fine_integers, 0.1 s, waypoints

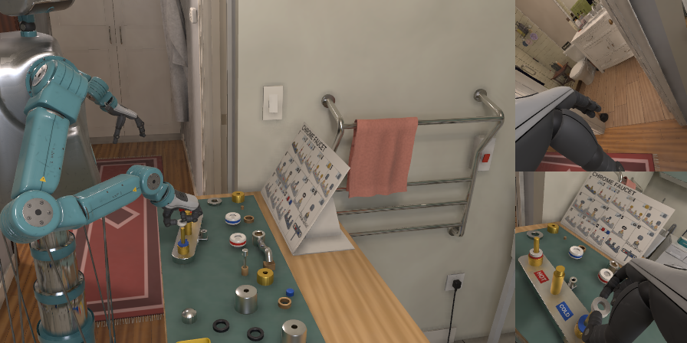R 288 -289 114, 6 30 -95, 98 -19 0, 13, tips 17 26 107, 18 63 108, 6 44 68. L 371 335 162, 0 0 -100, -98 -20 0, 96, tips 15 12 123, 21 -106 124, 4 -106 125. Base. Camera -210 -1383 780, 52 76 -39, 83 -55 2
28767,-28914,11376,-22600,-18598,-3576,1279,1740,2565,10663,1765,6282,10829,636,4406,6757,37143,33547,16234,-24293,19887,-7,9600,1514,1199,12309,2120,-10567,12424,412,-10620,12529,0,0,0

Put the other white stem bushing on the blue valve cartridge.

28539,-28772,8888,-22603,-18603,-3581,994,1703,2720,10575,1875,5916,10643,636,4399,6727,37150,33557,16242,-24293,19887,-9,9600,1514,1199,12309,2120,-10566,12424,412,-10619,12530,-19,1,-2
